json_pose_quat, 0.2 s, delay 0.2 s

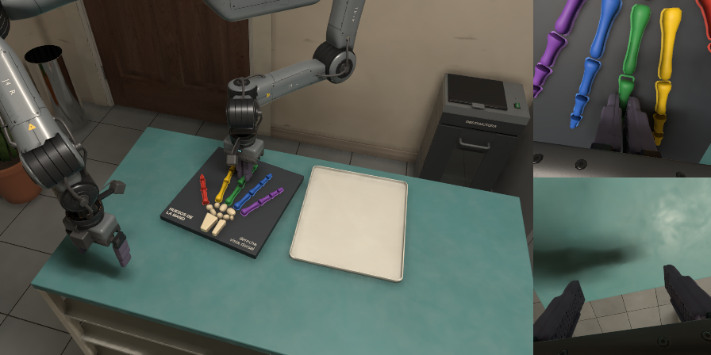R 301 -523 94, 0 0 -100, 70 72 0, 94. L 165 -127 45, 0 0 -100, -79 -62 0, 10. Base. Camera 948 -439 892, -63 30 -72, 43 90 0
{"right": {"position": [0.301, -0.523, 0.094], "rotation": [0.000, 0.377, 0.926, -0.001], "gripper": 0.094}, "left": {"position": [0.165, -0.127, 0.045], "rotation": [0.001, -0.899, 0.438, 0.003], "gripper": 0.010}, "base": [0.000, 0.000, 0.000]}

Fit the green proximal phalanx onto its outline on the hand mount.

{"left": {"position": [0.165, -0.127, 0.036], "rotation": [0.001, -0.899, 0.438, 0.002], "gripper": 0.000}}
